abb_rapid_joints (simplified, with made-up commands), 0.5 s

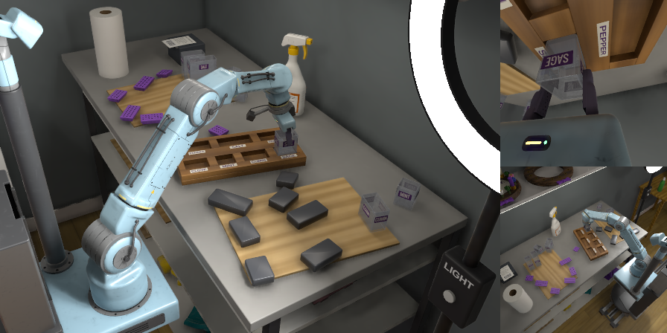R joints -13 38 6 68 -33 76 14, 677 159 87, 20 -6 -98, 24 97 -1, 46. Torso joints 476. Base. Camera -130 -930 936, 43 68 -59, 86 -51 3
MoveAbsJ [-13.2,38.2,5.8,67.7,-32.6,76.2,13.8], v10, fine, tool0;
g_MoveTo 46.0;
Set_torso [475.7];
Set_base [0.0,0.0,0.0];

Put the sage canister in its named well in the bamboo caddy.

MoveAbsJ [-13.0,38.1,5.9,69.9,-31.8,73.5,15.2], v30, fine, tool0;
g_MoveTo 42.1;
